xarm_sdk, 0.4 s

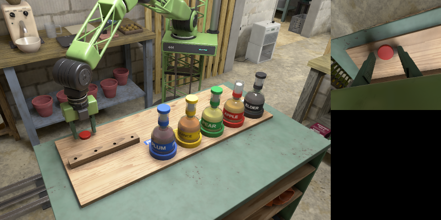R 1076 -263 27, 0 0 -100, -66 75 0, 57. Base. Camera 1735 123 638, -81 -11 -58, -15 99 2
arm.set_servo_cartesian([1075.7, -263.2, 27.2, -179.8, -0.2, -138.4])
arm.set_gripper_position(468)
base.move(0.0, 0.0, 0.0)

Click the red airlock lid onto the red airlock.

arm.set_servo_cartesian([1075.7, -263.2, 18.4, -179.8, -0.2, -138.4])
arm.set_gripper_position(395)
base.move(0.1, -0.1, 0.0)
